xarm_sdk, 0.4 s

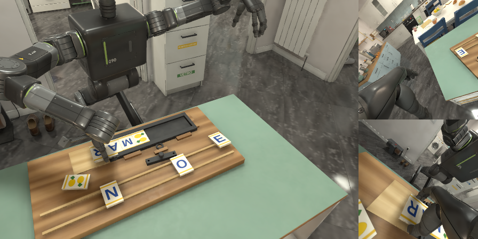R 441 -272 883, 0 3 -100, -98 19 1, 71, tips 15 4 124, 24 89 125, 7 90 125, -10 42 56, -22 42 51. L 448 377 1151, 0 0 -100, -100 0 0, 96, tips 15 12 123, 21 -106 124, 4 -106 125, -13 -107 122, -28 -104 102. Base. Camera 1032 -425 1532, -57 47 -67, 62 78 2
right.set_servo_cartesian([441.0, -272.1, 882.5, 179.5, 1.7, -100.7])
right.set_gripper_position(628)
right.move_thumb(15.0, 3.7, 124.1)
right.move_index(24.0, 89.4, 125.2)
right.move_middle(6.6, 89.8, 125.4)
right.move_ring(-10.0, 42.0, 56.1)
right.move_little(-21.9, 42.1, 51.0)
left.set_servo_cartesian([448.5, 377.1, 1151.3, 179.9, -0.1, -90.0])
left.set_gripper_position(850)
left.move_thumb(15.0, 12.0, 123.1)
left.move_index(21.1, -105.7, 124.2)
left.move_middle(4.0, -106.2, 125.3)
left.move_ring(-12.5, -106.9, 121.5)
left.move_little(-28.1, -104.4, 102.2)
base.move(0.0, 0.0, 0.0)

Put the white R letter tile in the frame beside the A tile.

right.set_servo_cartesian([441.3, -270.8, 882.6, 179.5, 1.7, -100.7])
right.set_gripper_position(636)
right.move_thumb(14.9, 2.5, 124.1)
right.move_index(23.9, 90.5, 125.1)
right.move_middle(6.6, 90.9, 125.3)
right.move_ring(-10.5, 41.5, 56.7)
right.move_little(-21.3, 41.3, 51.6)
left.set_servo_cartesian([448.5, 377.2, 1151.2, 179.9, -0.1, -90.0])
